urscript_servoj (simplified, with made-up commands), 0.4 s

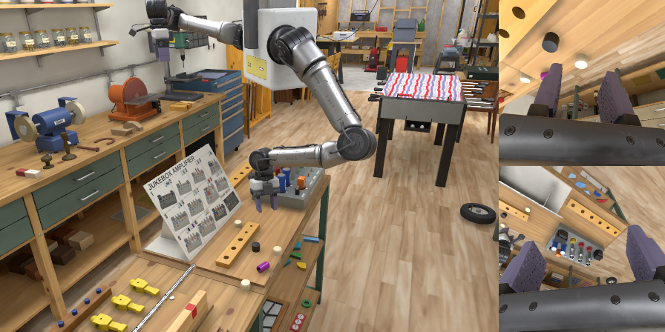R joints 106 45 -87 121 -73 97 -103, 415 -170 627, 0 0 -100, 0 -100 0, 94. L joints -22 46 -34 124 10 -87 -46, 181 309 148, 3 24 -97, -100 10 0, 44. Torso joints 659. Base. Camera 624 1345 808, -32 -86 -41, -93 36 -2
right: servoj([1.8462, 0.7889, -1.5122, 2.1136, -1.2716, 1.6847, -1.7937])
right: rq_move(0)
left: servoj([-0.3907, 0.8062, -0.5981, 2.1682, 0.1705, -1.5258, -0.8018])
left: rq_move(137)
set_torso([0.659])
set_base([0.000, 0.000, 0.0000])

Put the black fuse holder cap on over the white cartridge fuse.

left: servoj([-0.3399, 0.7449, -0.3893, 1.8351, 0.4974, -1.2336, -0.7305])
set_base([0.000, 0.000, -0.0001])
